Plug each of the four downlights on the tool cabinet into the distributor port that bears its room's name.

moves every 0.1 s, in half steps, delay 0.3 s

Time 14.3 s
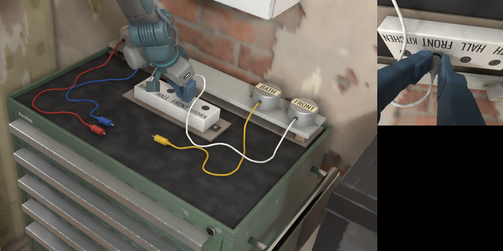C537 R512675515532586540431493572013e457547438

R494510495
R496498496
R496490496
hold
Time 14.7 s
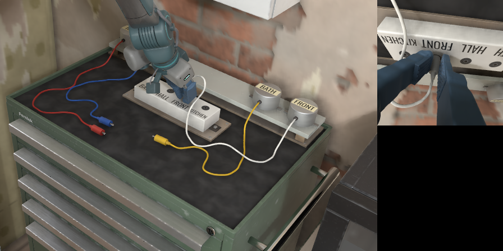C537 R512676515532586540430493571013e457547438

hold
hold
R496496496
hold
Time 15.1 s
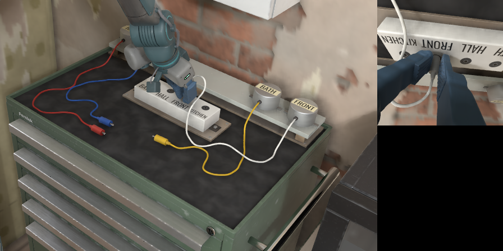C537 R512676515531587539431493572013e456547438

hold
hold
R497498497
hold
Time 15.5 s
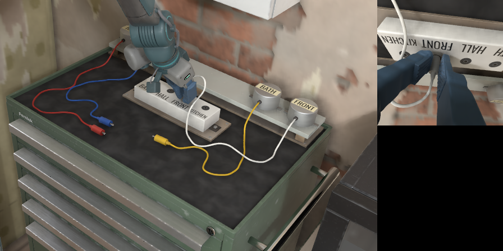C537 R512676515531586539430493572013e457547438

hold
hold
R497498497500500500514
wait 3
R496496496
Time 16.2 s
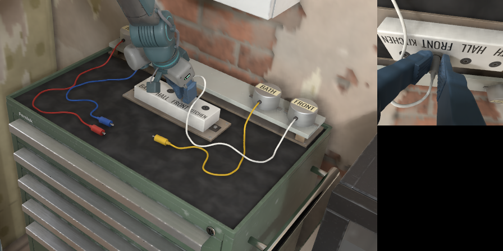C537 R512676515531586539430493571016e457547438

R494486492
R490474488
R482462481
R475456477
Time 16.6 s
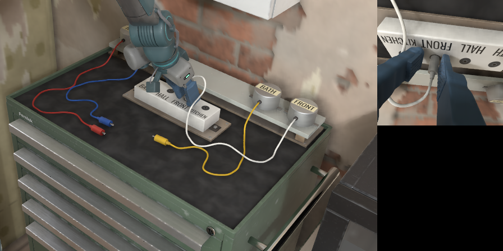C537 R512675514531587539430493571027e456546438

R472458477499498501500
R475464480494496503500
R477474484493494504500
R476482485490492507500
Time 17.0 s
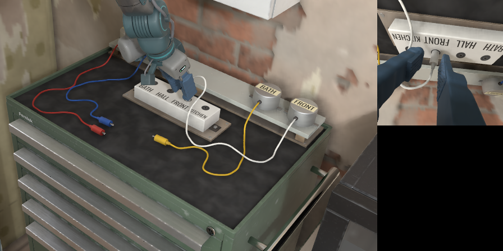C537 R508667510531587539430493571027e453538433

R469488486485486513500
R463490488480480517500
R455492487474474522500
R449494483468470524500
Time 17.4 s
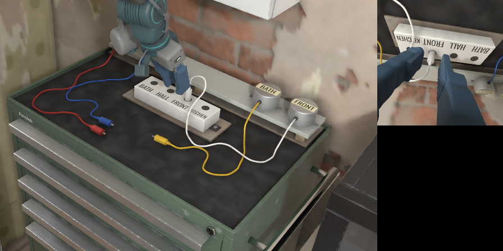C537 R503663507524591534426494567027e451534431

R447498480463466524500
R447500478460464520500
R447504478457460518500
R448504477456456515500
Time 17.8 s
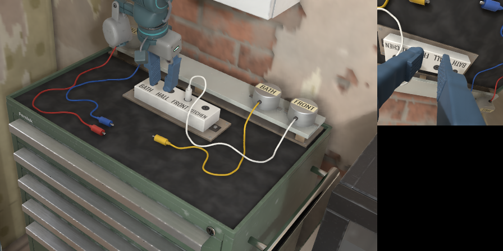C537 R494662505505598520416494554027e451535432

R452508474455454512500
R454510475456452508500
R457512475458452504500
R460514475460450499503
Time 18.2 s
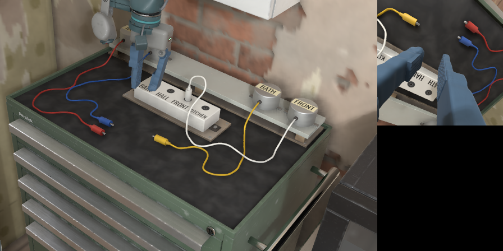C537 R483663501492599489404496528027e450543439

R463516476462448496500
R467518477462446492500
R469518479465446489500
R470518480466446486500
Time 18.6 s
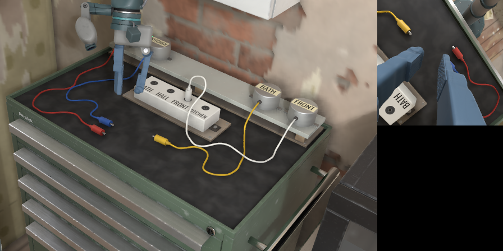C537 R475666496500591458400497493030e444553449

R471518479468446483500
R472518480470446480500
R473518482472446477500
R472516485475446477503
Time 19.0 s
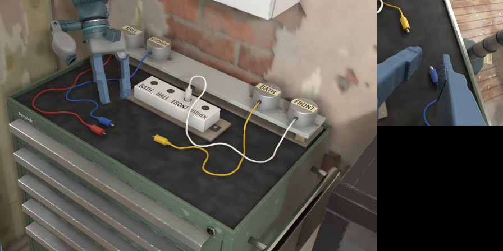C537 R468670492528576442411499455030e433560457

R472518487477446475500
R472518488480448473500
R477522490486456475500
R483524492490466480500
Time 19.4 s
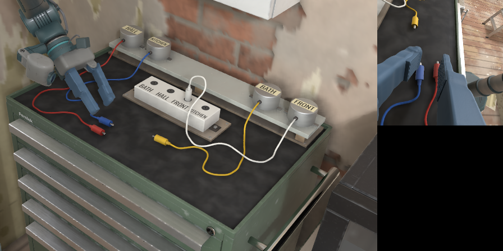C537 R462674489562557446435499424030e418564462

R490520494495478487500
R496516495497490495500
hold
R500500496500500500500
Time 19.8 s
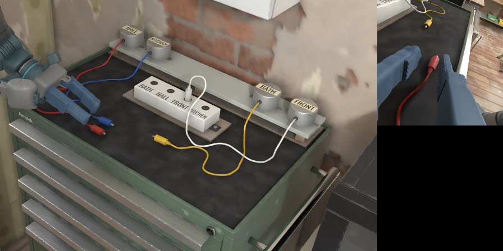C537 R458679488584540463460500408033e406570464

hold
hold
hold
hold
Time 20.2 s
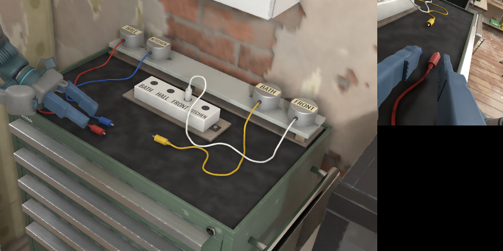C537 R457681488585539466463500407033e404572465

R503498497
hold
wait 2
R502496495500504500500
R506494493500510500497
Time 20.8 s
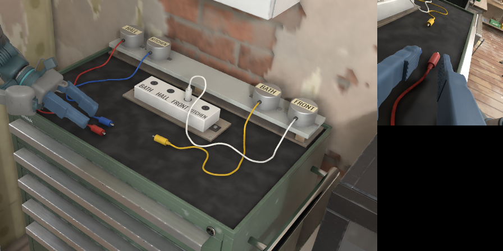C537 R457681488585539465463500407033e404572465

R511494491500518500500
R515494489500526500496
R516494487500532500500
R516496487502532499500
R512508490500522500500
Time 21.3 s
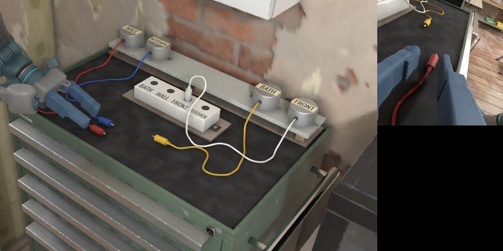C537 R459681487583539459456500410030e406573465

R506520492500510500500
R502524496
R499522496501500501500
R500522496
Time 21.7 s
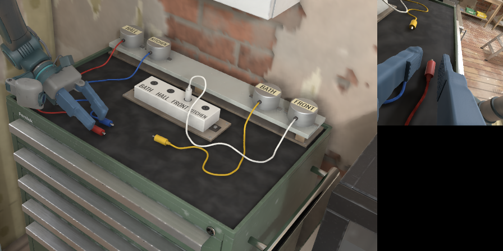C537 R462681485573539443438500421029e412578467

R499522494497500505470
R501520494493498507500
hold
R498518494
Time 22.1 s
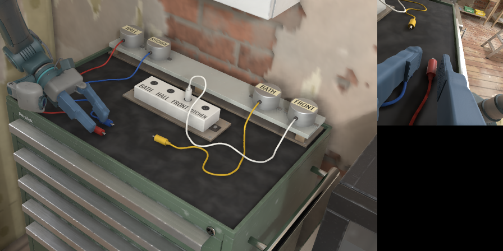C537 R462682486573538443437505422030e412581467

hold
hold
hold
hold
